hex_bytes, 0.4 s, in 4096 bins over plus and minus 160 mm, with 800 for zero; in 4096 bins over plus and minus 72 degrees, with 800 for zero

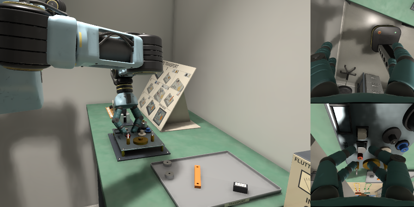R -91 316 807, 13 93 -35, 94 0 34, 23, tips 19 -19 131, 19 19 131, -19 18 130, -19 -19 131. L -405 100 1032, 0 100 0, 58 0 -81, 112, tips 19 66 131, 19 -66 131, -19 -66 131, -19 66 131. Base. Camera 373, 0 26 97, 100 -2 0

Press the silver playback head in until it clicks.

7BD7F977E800800800CC380080080080080080080081180D800800800800800800800800800000800800800800800800800800800800800800800800800
